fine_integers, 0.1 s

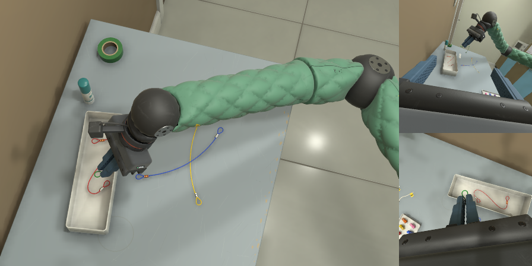R 879 -341 1030, 44 37 -82, 63 -78 -1, 5. L 893 10 1097, -1 -100 -7, -99 0 14, 110. Camera 600 14 2251, 9 -37 -93, -97 -26 1
87856,-34146,103048,-26538,-9284,-8353,524,89288,987,109742,13178,-11632,10665,11000

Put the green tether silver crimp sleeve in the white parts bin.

89077,-33620,103027,-25346,-11188,-8144,23,89293,986,109743,13167,-11632,10679,11000
